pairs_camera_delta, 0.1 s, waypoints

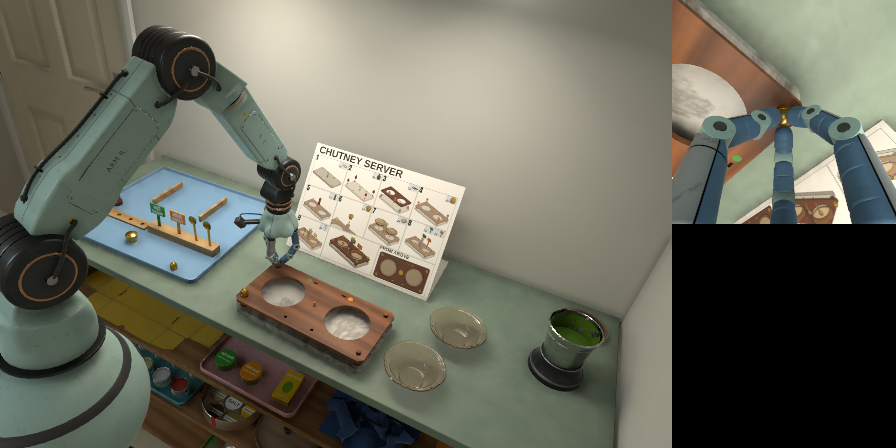R -145 86 1207, -8 82 56, 32 -52 80, 9, tips 0 -12 146, 10 6 147, -12 6 146. Base. Camera 831, 7 -82 -56

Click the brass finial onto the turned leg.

position x=-1 y=+13 z=+9 rotation rx=+0.1 ry=-0.6 rz=-0.1 grip=-9 thumb thumb_x=+0 thumb_y=+5 thumb_z=-2 index index_x=-8 index_y=-5 index_z=-4 middle middle_x=+7 middle_y=-3 middle_z=-3 | base forward=+0 left=+0 turn_left=+0.0
